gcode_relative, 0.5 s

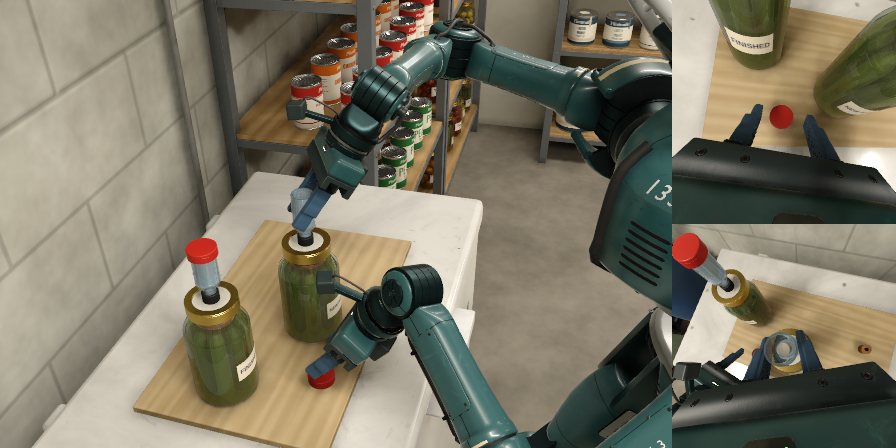R 547 -124 234, 57 12 -81, 21 -98 -1, 33. L 516 -4 70, 56 -28 -78, -45 -89 0, 58. Base. Camera 465 723 797, 3 -82 -57, -100 0 -5

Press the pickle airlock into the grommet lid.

T1 G91 G1 X-0.2 Y0.2 Z-3.1 A0.0 B0.0 C0.0 S0.2
